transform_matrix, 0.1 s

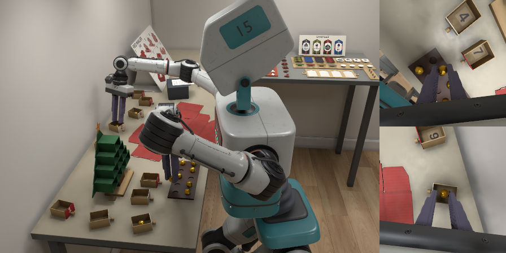R 555 -468 851, 15 21 -97, 81 -58 0, 27. L 305 -20 856, -1 -1 -100, 81 -58 0, 21. Base. Camera 255 989 1649, -2 -86 -50, -100 4 -3
right matrix: 0.562 0.813 0.153 0.555 0.786 -0.583 0.206 -0.468 0.257 0.005 -0.966 0.851; gripper: 0.027
left matrix: 0.585 0.811 -0.006 0.305 0.811 -0.585 -0.007 -0.020 -0.009 -0.001 -1.000 0.856; gripper: 0.021
base: 0.000 0.000 0.000

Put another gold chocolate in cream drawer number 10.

right matrix: 0.542 0.831 0.126 0.534 0.813 -0.556 0.172 -0.449 0.213 0.009 -0.977 0.862
left matrix: 0.455 0.890 -0.005 0.343 0.890 -0.455 -0.001 0.010 -0.003 -0.004 -1.000 0.874; gripper: 0.020
